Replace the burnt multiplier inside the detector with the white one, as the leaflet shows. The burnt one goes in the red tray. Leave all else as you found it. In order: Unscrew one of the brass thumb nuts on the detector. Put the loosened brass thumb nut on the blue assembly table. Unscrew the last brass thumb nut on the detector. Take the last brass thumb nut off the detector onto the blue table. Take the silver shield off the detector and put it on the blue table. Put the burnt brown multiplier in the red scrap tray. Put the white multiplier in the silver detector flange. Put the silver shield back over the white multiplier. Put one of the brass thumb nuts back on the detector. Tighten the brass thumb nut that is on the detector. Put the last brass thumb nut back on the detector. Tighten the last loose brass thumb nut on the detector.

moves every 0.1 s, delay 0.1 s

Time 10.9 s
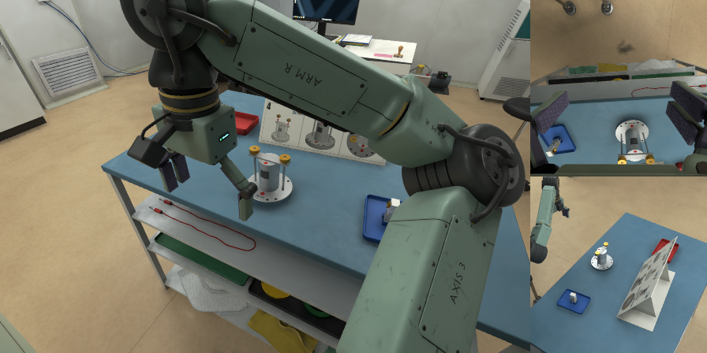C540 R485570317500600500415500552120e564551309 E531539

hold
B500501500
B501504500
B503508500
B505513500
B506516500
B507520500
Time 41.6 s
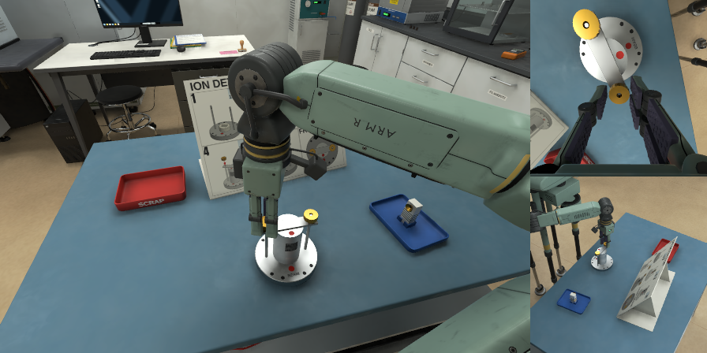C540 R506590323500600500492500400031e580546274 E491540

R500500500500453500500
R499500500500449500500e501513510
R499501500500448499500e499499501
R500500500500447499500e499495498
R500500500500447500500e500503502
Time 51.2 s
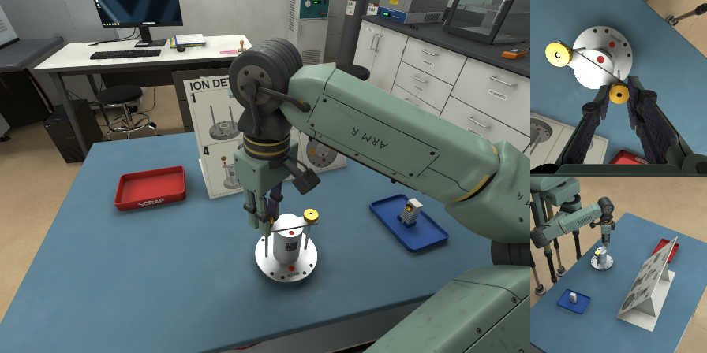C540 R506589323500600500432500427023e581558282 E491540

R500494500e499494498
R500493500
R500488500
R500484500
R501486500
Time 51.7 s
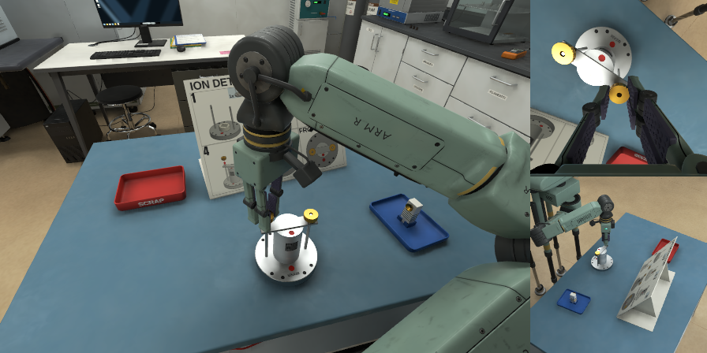C540 R506584323500600500432500427023e580555282 E491540

R500490500
hold
hold
R500500500
hold
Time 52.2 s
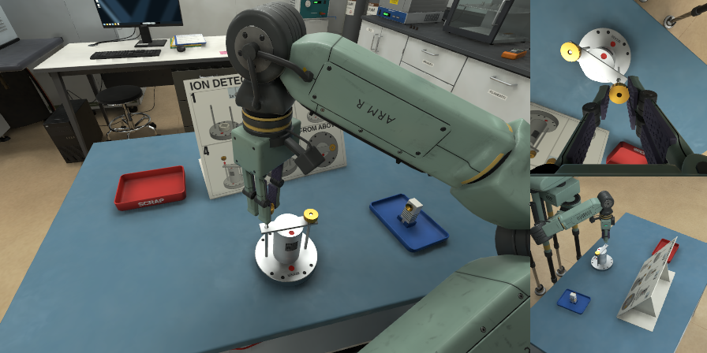C540 R506580323500600500432500427023e579553282 E491540

R499500501500502500500
R494500505500512500500
R487499510500524500500e490478501
R478499515500538500500e483466502
R473499519500547500500e479465506
R471501521501552500500e478480518
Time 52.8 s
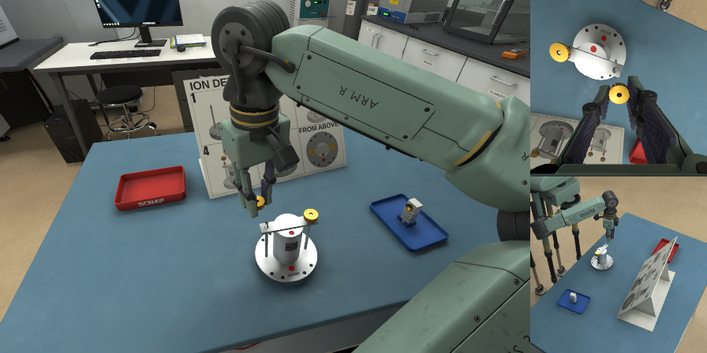C540 R499580328501600499407500463023e572541284 E491540

R472504521501553501500e480498528
R472509520501554501500e481504529
R474514519501553500500e482507528
R478521516501552500500e486511524
R482527513501553501500e491513519
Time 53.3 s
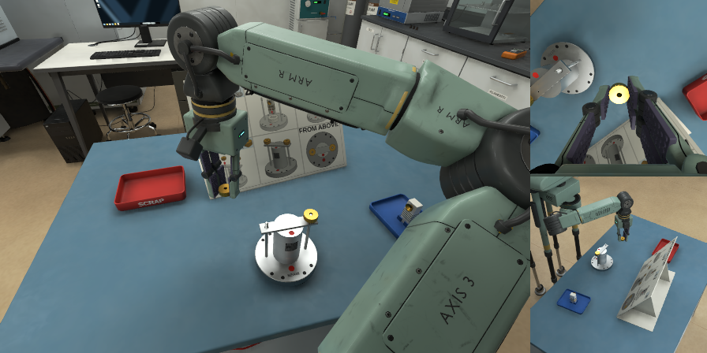C540 R484585338501600500418501558023e562542299 E491540

R488531509501553501500e496516515
R492534505500553501500e500519512
R496536502500553500500e502516507
R499535501500552500500e503511503
R500535500501553500500e504515504
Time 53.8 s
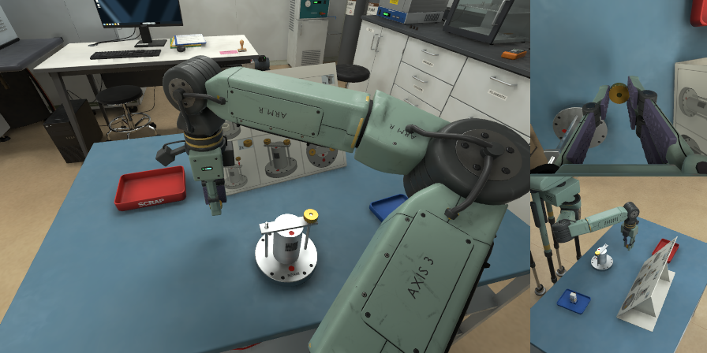C540 R479603342500600499503501600023e561550304 E491540

R500533500501548500500e504512503
R500526500500530500500
R500518500500512500500
R500512499
R500509500
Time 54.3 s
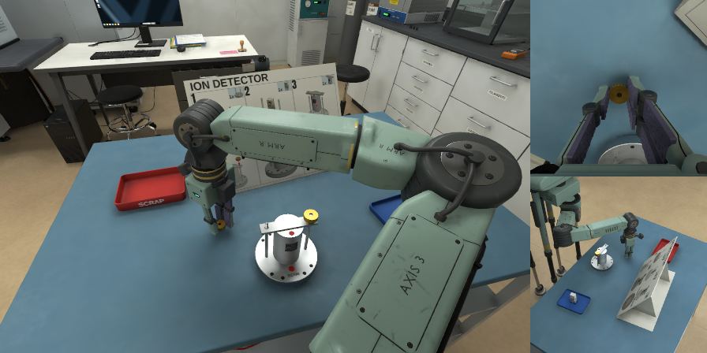C540 R479617342500600500557500582023e562554306 E491540

R500505500
hold
hold
R500500500500501500515
R500500500500501500513
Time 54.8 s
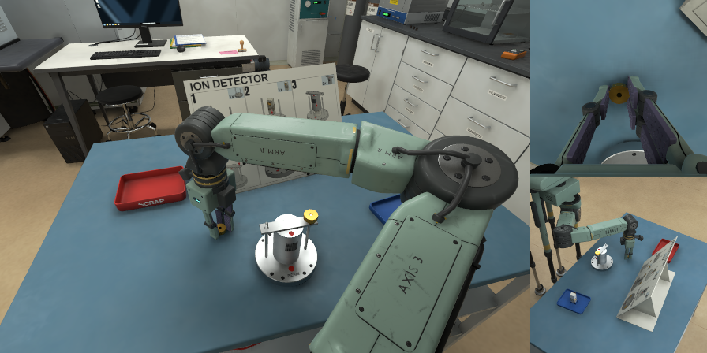C540 R479619342500600500557500582023e562555306 E491540

hold
hold
hold
hold
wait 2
R500493500
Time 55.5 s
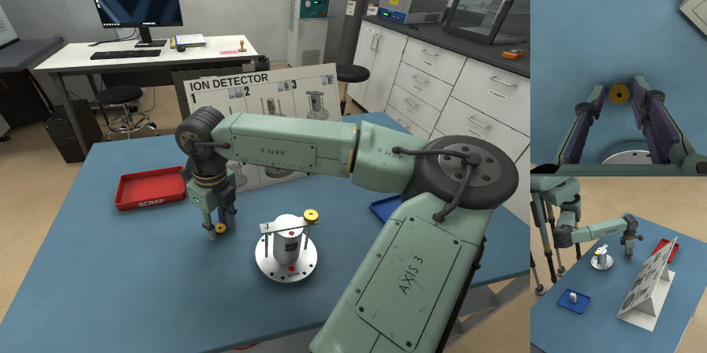C540 R479619342500600500558500582036e562555306 E491540

R500483500500503500500
R500469500500518500500e498488496
R500459500500535500500e498488496
R500453500500546500500e496487497
R501452500500550500500e495482494
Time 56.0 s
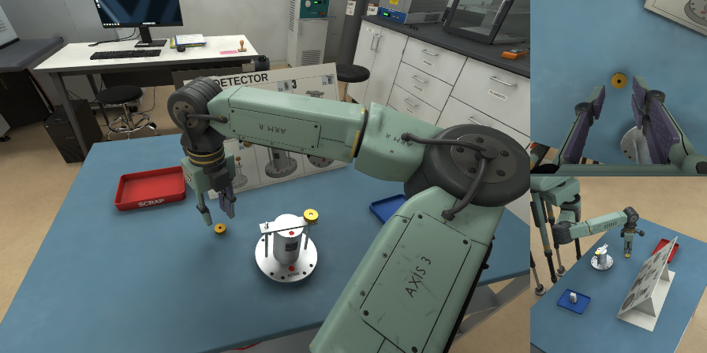C540 R479601342500600500588500548036e561549304 E491540

R506453498500551500500e498482491
R513454496500552500500e502481486
R523462493499551500500e510486480
R533469490499552500500e516489473
R540479488500551500500e521487462
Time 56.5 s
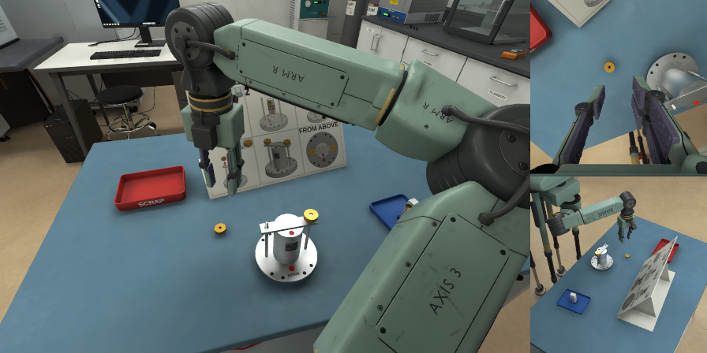C540 R489579339500600500590500456036e564540294 E491540

R544487487500551500500e524495462
R547491485499552500500e526507466
R548493485499552500500e525512468
R546495486499550499500e521510468
R546496486499550499500e518509467
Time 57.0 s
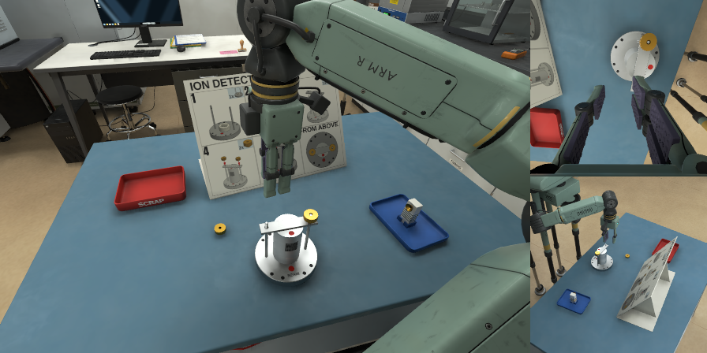C540 R513574331499600501515501401036e578542274 E491540

R539502488499544500500e514505467
R530508491499535500500e511506474
R516511495500519499500e506504486
R505511498500507499500e502500492
R500507500e499497497
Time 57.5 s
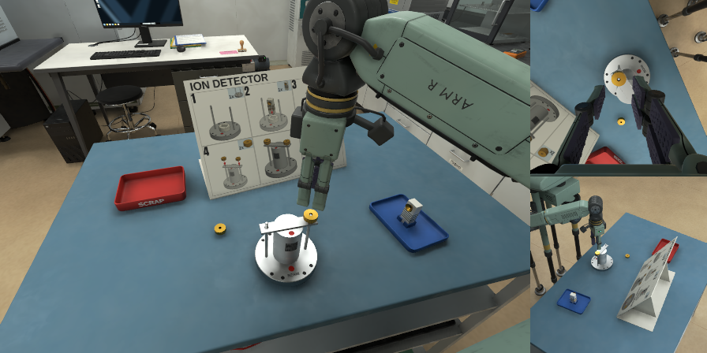C540 R526577327500600500464500407036e583545262 E491540

hold
hold
hold
R500505500500502500500
R500511500500504500500
R500517500500507500500
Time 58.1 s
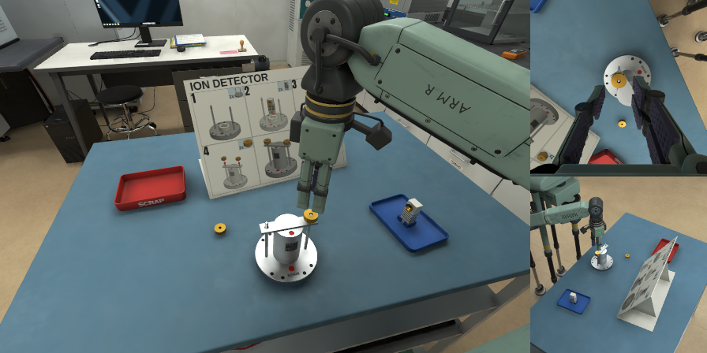C540 R526579327500600500462500407036e583545262 E491540

R501521500500510500500
R501520500500508500500
R500516500500505500500
R500512500
R500509500
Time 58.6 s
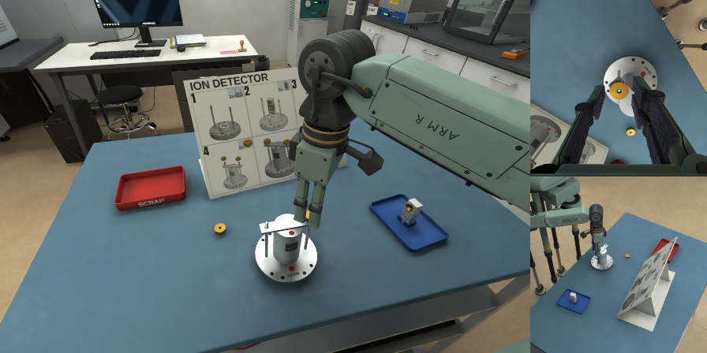C540 R526589327500600500451500413036e584547260 E491540

hold
R500501500
hold
hold
R500500500500489500479
R500500500500476500500
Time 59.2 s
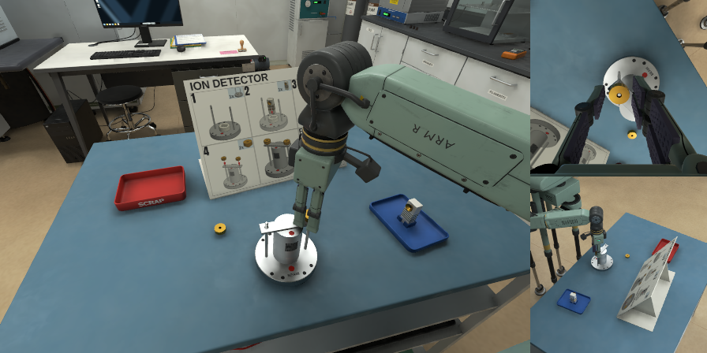C540 R527590327500600500452500412036e585548261 E491540

R499500500500462500500e502508505
R499500500500452500500
R500500500500448500500e502509506
R500500501500447500500e501503502
R500500501500447500500e499498500
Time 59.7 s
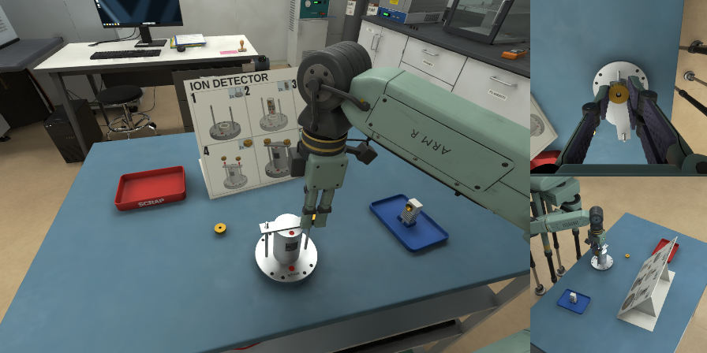C540 R526591327500600500530500405023e586553263 E491540

R500500501500446500500e499498499
R500500501500446500490e500502502
R500500501500447500500e500500501
R500500501500446500500e499495498
R499500501500447500500e500499500
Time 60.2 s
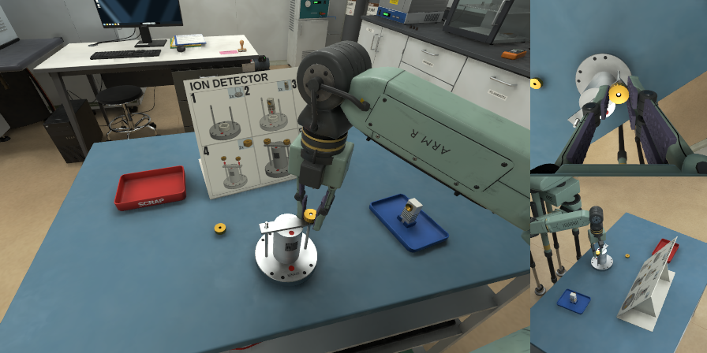C540 R526590327500600500597500474023e586552263 E491540

R499500501500446500500e501501500
R499500501500447500500e501503501
R499500501500447500500e501501500
R499500501500447501500e499496498
R499500500500445501500e500499499
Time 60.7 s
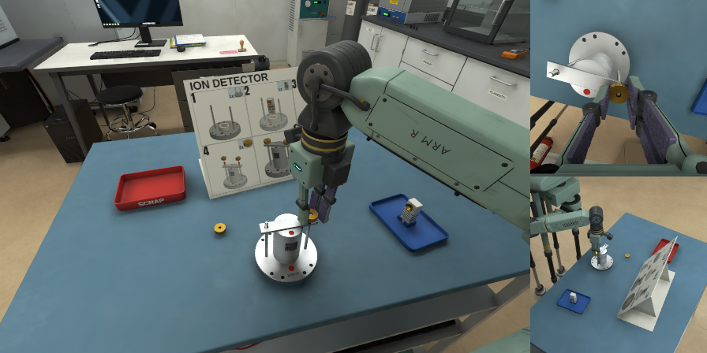C540 R526590327500600500575500566023e586552263 E491540

R499500500500445500500e500502501
R499500500500447500500e500501501
R499500500500447500500e500500500
R499500500500446500500e500498499
R499500500500446500500e500498499
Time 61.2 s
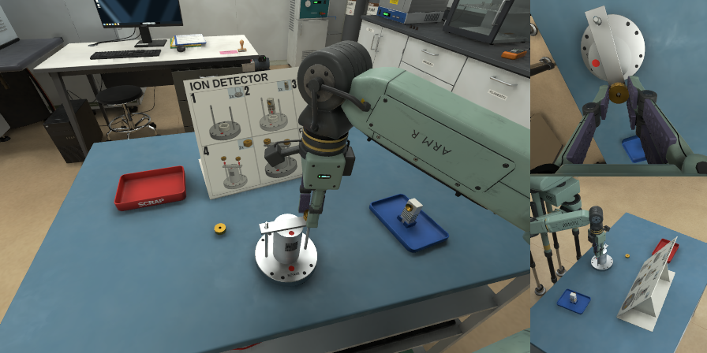C540 R527590327500600500474500597023e586553263 E491540

R499500500499446500500e500499500
R499500500499446500500e500499500
R499500500500446500500e499498499
R500500499500447500500e499502503
R500500500499446500500e500500501
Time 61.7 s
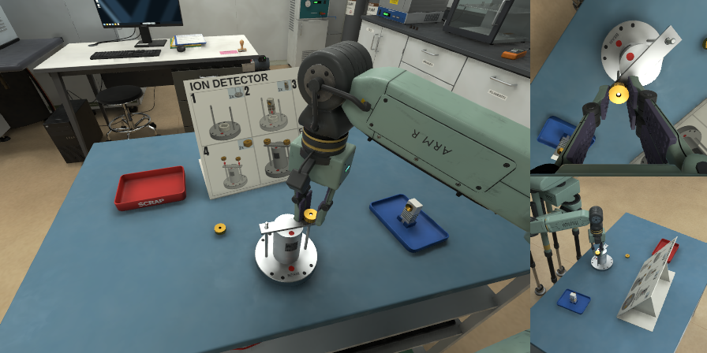C540 R527590327500600500408500539023e586553263 E491540

R500500500499447500500e501506505
R500500500500446500500e501507505
R500500500500450500500e501506504
R500500500500468500500
hold
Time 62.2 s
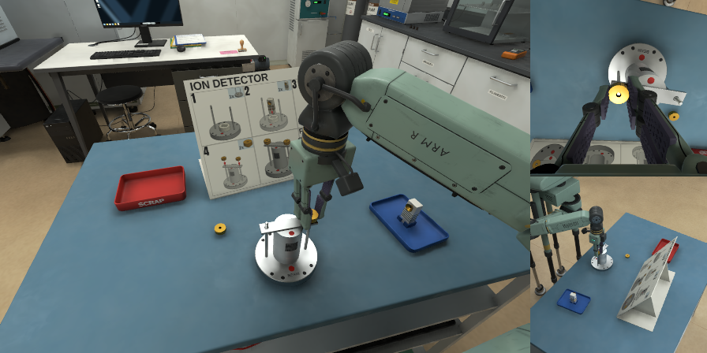C540 R526590327500600500414500449023e586556265 E491540

hold
hold
R501500500500511500514
R501500500500524500508
R500500499500538500500e495478487
